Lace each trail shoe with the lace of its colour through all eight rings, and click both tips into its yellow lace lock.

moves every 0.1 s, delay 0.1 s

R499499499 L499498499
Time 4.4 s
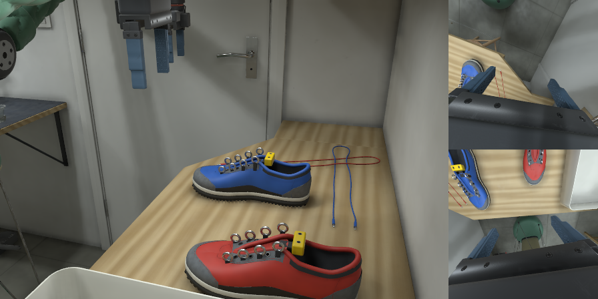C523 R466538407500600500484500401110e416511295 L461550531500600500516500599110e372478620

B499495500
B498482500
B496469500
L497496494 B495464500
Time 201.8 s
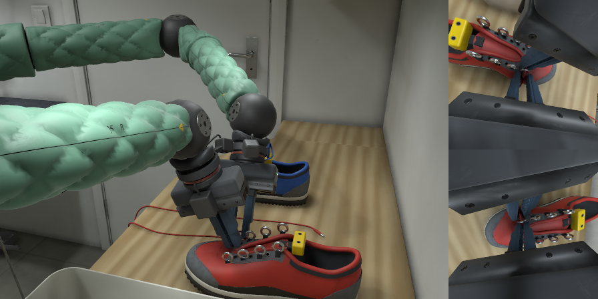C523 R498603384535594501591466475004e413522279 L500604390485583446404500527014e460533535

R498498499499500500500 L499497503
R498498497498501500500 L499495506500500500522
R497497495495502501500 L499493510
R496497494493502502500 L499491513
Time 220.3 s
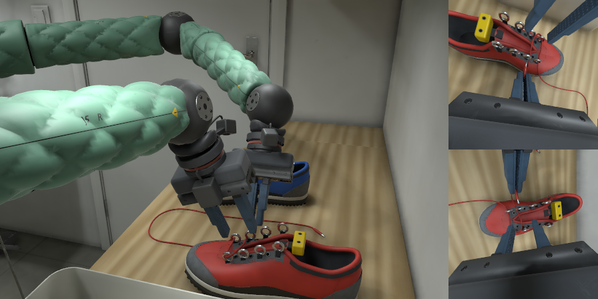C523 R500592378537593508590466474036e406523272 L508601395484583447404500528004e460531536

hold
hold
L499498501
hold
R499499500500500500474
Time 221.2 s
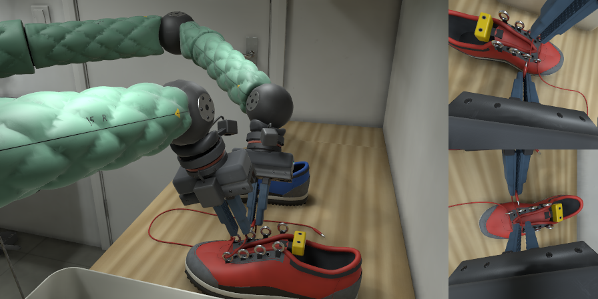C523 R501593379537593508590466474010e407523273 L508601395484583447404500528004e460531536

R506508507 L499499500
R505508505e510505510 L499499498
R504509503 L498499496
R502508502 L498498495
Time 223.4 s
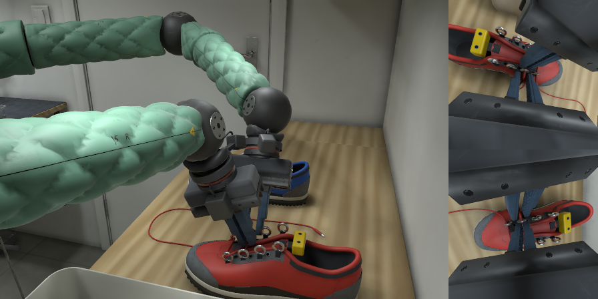C523 R504600382537593508591466474004e411526277 L506601388485583447404500527014e462531531

R498498499 L499497504
R498498497497501500500 L499494508500500500522
R497497494494502501500 L500492512
R496496494492503502500 L500490514e498501506
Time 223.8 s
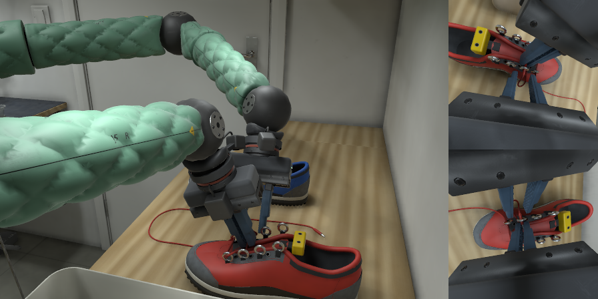C523 R504600381537593506590466475004e411525277 L506600390485583447404500527035e461531533

R496495494492503502500 L500490515e498501506
R497496496493503502500 L499491513e498500505
R498498497 L499494510
L500495506
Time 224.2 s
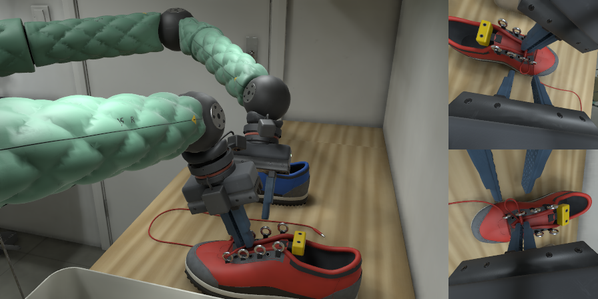C523 R503599379534594494590466475004e414521280 L506597396485583447404500527036e459528538

hold
hold
R499498500499500500500
hold
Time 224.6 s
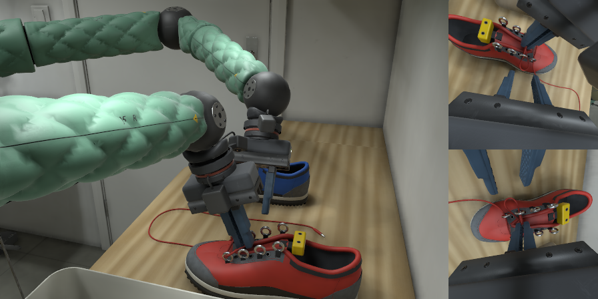C523 R503599378533594493590466474004e414521280 L506596397485583447404499527036e459528539

hold
R499498500502500500500
R498497499503499499500
R498496497504498498500
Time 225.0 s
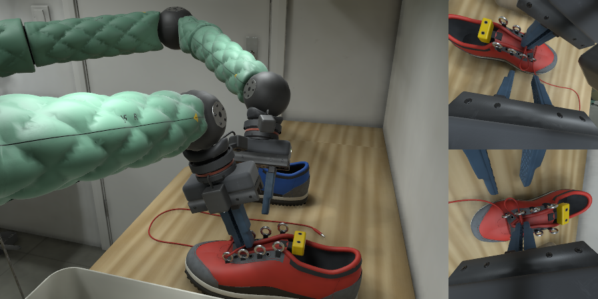C523 R503599378533594493591466474004e414521280 L506596398485583447404499527036e459528539

R498495496505498498500
R497494496
R496494495500500500500
R497494494497501501500
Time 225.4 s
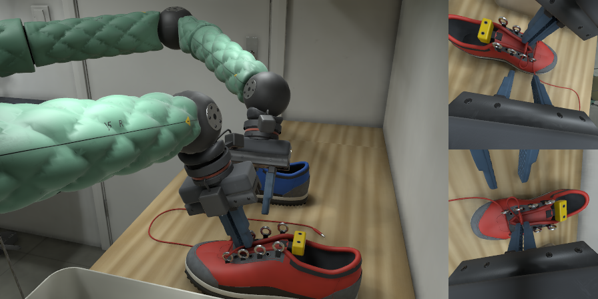C523 R502598377536593499590465475004e410522276 L506596397485583447404499527036e459528539

R497494493495502502500
R497495495494502502500
R498497497496502501500
R498498499498501500500
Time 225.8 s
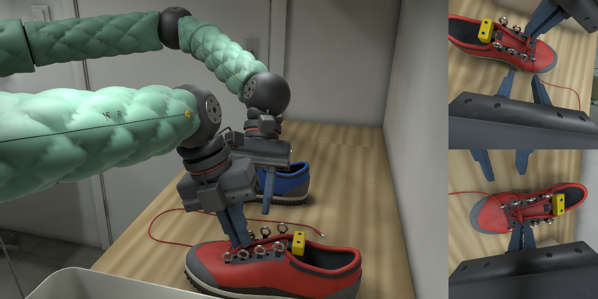C523 R501596374533594493591466475004e410520277 L506596397485583447404499527036e459528539

hold
hold
hold
R498497501504499501500 L499493500502500496478
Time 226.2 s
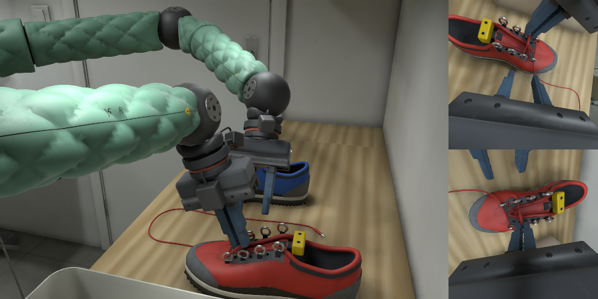C523 R501596374533594491590466475004e411519277 L506596397485583447404499527036e459528539

R497494501508497503500 L500487498505499492500
R497491501515494505500e491513489 L499479491508498486500
R500489501520493507500 L497474486511497482500
R504489500523492509500 L497471482513497480500
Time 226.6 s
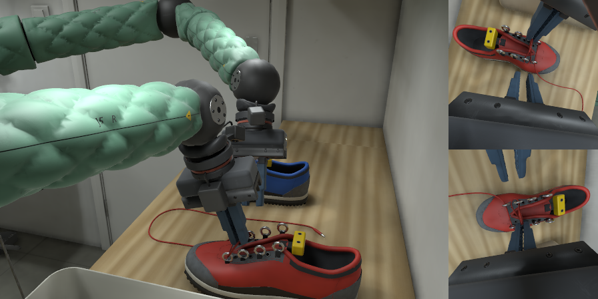C523 R500593374528596508594475475004e407522273 L506590395499589454404512526014e459519536

R508490501524491509500 L498473480513497480500
R510492501522492508500 L498483481510497484500
R509492501519493507500 L499492484506498490500e503480468
R506493502513495505500 L500499490503499495500e504493478
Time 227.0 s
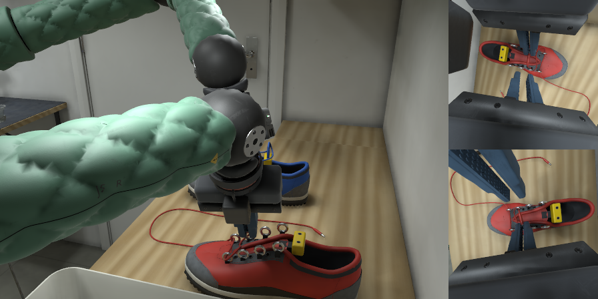C523 R504590374513590542598495482004e402532268 L506581386524592469409533525014e458499523

R503495502507498503500 L500501495
hold
L498499501
hold
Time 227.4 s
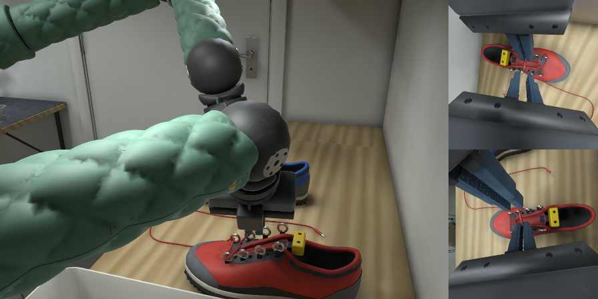C523 R506589374508586551599500485004e402537267 L506582384527592471410535525014e458495518

hold
R499499501 L500502498
L501506496
R499499501500499500500 L502510494499500500500
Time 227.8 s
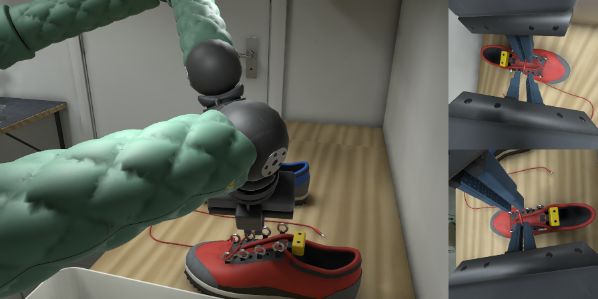C523 R505589374508586551599500485004e402537267 L506583383527592471410535525014e458496517

R499498501 L502510494
R499498502500500500500 L501507496499501500500
L500503498
R499498501
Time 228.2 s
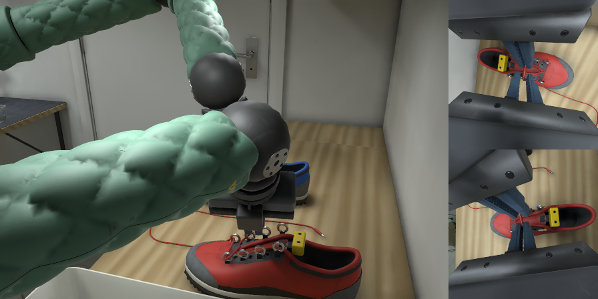C523 R505589374507586551599500485004e402537267 L507587381526591469410535526014e460499515

hold
L499498501500500500486
hold
hold
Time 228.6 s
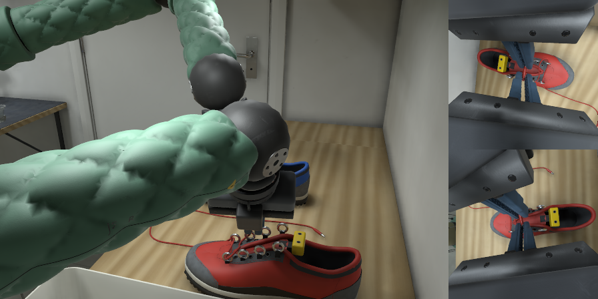C523 R505589374507586551599500485004e402537267 L507587380526591469410535526005e460499515

hold
R499498501500500500510
hold
hold
hold
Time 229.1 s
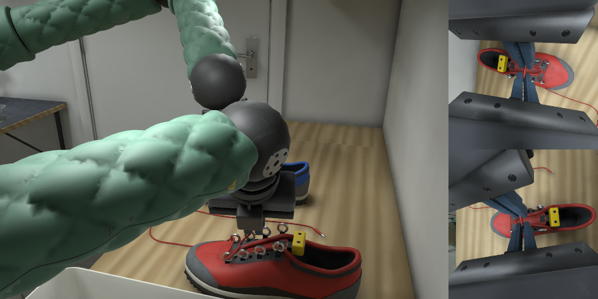C523 R505589374507586551599500485014e402537267 L507587380526591469410535526004e460499515

R499499500500500500522
R498498496499500500500
R496498489498501500500 L500499502501499500500
R494500481497501500500e494499495 L501501503505497499500
